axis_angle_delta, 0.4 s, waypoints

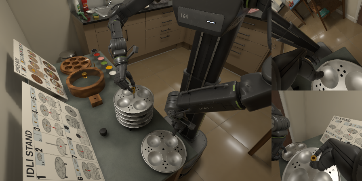R 422 -85 192, -19 54 -82, 94 34 0, 8, tips 13 21 105, 13 46 106, 5 38 53, -8 36 47, -18 35 43. L 369 139 50, 31 0 -95, 95 1 31, 26, tips 13 -20 104, 20 -58 105, 5 -59 105, -9 -34 55, -18 -33 50. Base. Camera 746 297 632, -50 -55 -67, -72 69 -2

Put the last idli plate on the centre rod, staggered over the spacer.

right position: 0.0 0.0 -0.9; gripper: 0.0; thumb: 0.1 1.3 -0.3; index: 0.2 -1.3 -0.5; middle: 0.0 0.0 0.0; ring: 0.0 -0.1 0.1; little: 0.1 -0.1 0.0
left position: -0.2 0.0 -0.5; rotation: -0.55 0.65 0.52 0.1; gripper: 2.7; thumb: 0.0 0.0 0.0; index: 0.0 0.0 0.0; middle: 0.0 0.0 0.0; ring: 0.0 0.1 -0.1; little: 0.0 0.0 0.0
base: 0.1 0.1 0.0
